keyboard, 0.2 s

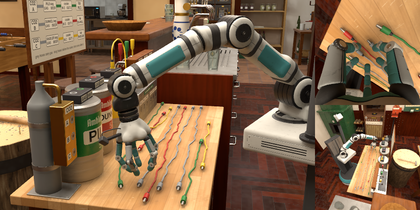R -49 477 1024, 22 97 -5, 31 -2 95, 53, tips 0 -38 146, 31 -10 146, 19 27 146, -20 27 146, -31 -10 146. Base. Camera 547, 0 27 96, 100 0 0

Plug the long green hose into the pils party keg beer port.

> x2 thumb 0 2 0 index 4 -1 2 middle 3 4 2 ring -2 3 2 little -4 -2 2
